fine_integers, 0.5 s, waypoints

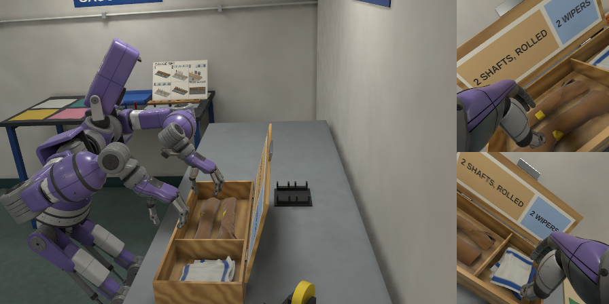R 461 -487 1059, 5 0 -100, 100 -1 5, 52, tips 15 13 124, 21 80 125, 4 80 126, -12 80 122. L 510 -176 985, 2 -5 -100, -99 11 -2, 52, tips 15 -13 124, 21 -80 125, 4 -81 125, -13 -80 122. Base. Camera 745 -1437 1628, -11 92 -37, 99 9 -6
46088,-48720,105902,22058,21909,532,5175,1474,1342,12445,2107,8035,12528,395,7999,12556,-1241,8042,12174,50987,-17599,98537,20804,-23274,712,5239,1531,-1315,12429,2076,-8027,12543,407,-8081,12481,-1286,-8035,12195,0,0,0

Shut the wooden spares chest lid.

46132,-48707,106082,22042,21898,554,5162,1480,1320,12445,2104,8054,12529,399,7931,12550,-1237,7993,12174,50468,-12046,100836,20469,-23800,839,5258,1536,-1316,12430,2070,-7980,12540,408,-8124,12489,-1283,-8053,12197,1,15,-1
